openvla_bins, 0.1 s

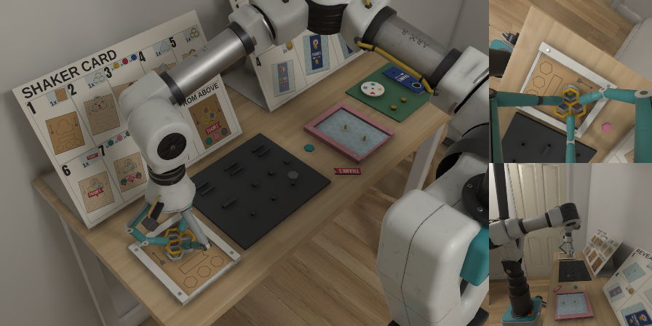R -125 160 968, 0 71 71, -70 -51 51, 32, tips 0 -21 167, 20 11 168, -19 12 167. Camera 808, 0 -71 -71

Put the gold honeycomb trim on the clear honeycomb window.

128 130 130 128 128 128 25 128 128 128 128 128 128 128 128 128
